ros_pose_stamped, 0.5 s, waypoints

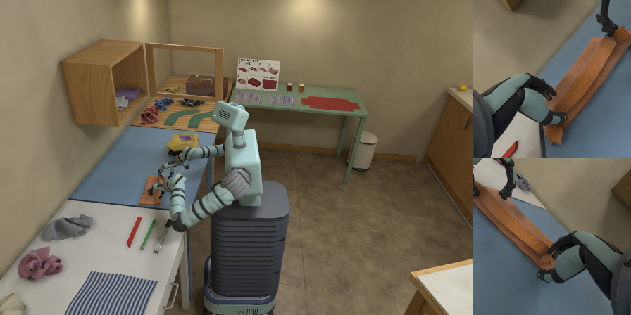R 473 -250 28, 29 13 -95, 94 13 31, 36, tips 12 15 104, 18 63 105, 3 63 105. L 496 -67 29, 30 -10 -95, -92 23 -31, 37, tips 13 -15 104, 18 -63 105, 3 -64 105. Base. Camera 143 1404 1227, -5 -84 -54, -100 3 5
right_pose: {position: {x: 0.4730, y: -0.2498, z: 0.0282}, orientation: {x: 0.642, y: 0.749, z: 0.146, w: 0.070}}
right_gripper: {position: 0.0356}
right_thumb: {thumb_x: 0.0124, thumb_y: 0.0148, thumb_z: 0.1041}
right_index: {index_x: 0.0178, index_y: 0.0632, index_z: 0.1050}
right_middle: {middle_x: 0.0032, middle_y: 0.0627, middle_z: 0.1048}
left_pose: {position: {x: 0.4962, y: -0.0668, z: 0.0290}, orientation: {x: -0.604, y: 0.781, z: -0.133, w: 0.087}}
left_gripper: {position: 0.0367}
left_thumb: {thumb_x: 0.0128, thumb_y: -0.0146, thumb_z: 0.1045}
left_index: {index_x: 0.0175, index_y: -0.0635, index_z: 0.1051}
left_middle: {middle_x: 0.0031, middle_y: -0.0641, middle_z: 0.1051}
base: {forward: 0.0000, left: 0.0000, turn_left: 0.000}

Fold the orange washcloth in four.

right_pose: {position: {x: 0.4699, y: -0.2502, z: 0.0284}, orientation: {x: 0.642, y: 0.749, z: 0.146, w: 0.070}}
right_gripper: {position: 0.0358}
right_thumb: {thumb_x: 0.0129, thumb_y: 0.0143, thumb_z: 0.1037}
right_index: {index_x: 0.0178, index_y: 0.0630, index_z: 0.1049}
right_middle: {middle_x: 0.0032, middle_y: 0.0635, middle_z: 0.1048}
left_pose: {position: {x: 0.4930, y: -0.0671, z: 0.0288}, orientation: {x: -0.604, y: 0.781, z: -0.133, w: 0.087}}
left_gripper: {position: 0.0369}
left_thumb: {thumb_x: 0.0127, thumb_y: -0.0147, thumb_z: 0.1045}
left_index: {index_x: 0.0176, index_y: -0.0639, index_z: 0.1051}
left_middle: {middle_x: 0.0034, middle_y: -0.0648, middle_z: 0.1049}
base: {forward: 0.0000, left: -0.0002, turn_left: 0.000}
